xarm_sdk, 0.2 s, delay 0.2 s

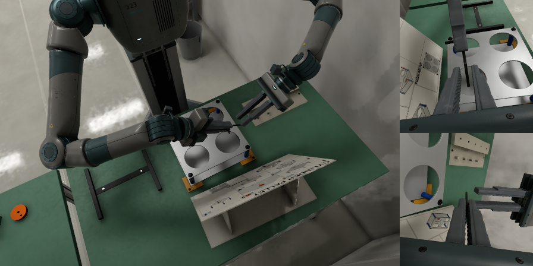R 535 70 215, 0 81 -59, 0 59 81, 4. L 531 132 206, -1 -80 -60, -100 0 1, 20. Base. Camera 938 -161 1013, -46 15 -87, 44 90 -7
right.set_servo_cartesian([535.2, 70.3, 215.4, 126.2, 0.1, -180.0])
right.set_gripper_position(30)
left.set_servo_cartesian([531.4, 131.9, 206.0, 179.2, -53.3, -89.6])
left.set_gripper_position(131)
base.move(0.0, 0.0, 0.0)

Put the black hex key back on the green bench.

right.set_servo_cartesian([535.2, 70.4, 215.5, 126.2, 0.1, -179.9])
right.set_gripper_position(0)
left.set_servo_cartesian([531.3, 117.7, 196.1, 179.3, -53.3, -89.6])
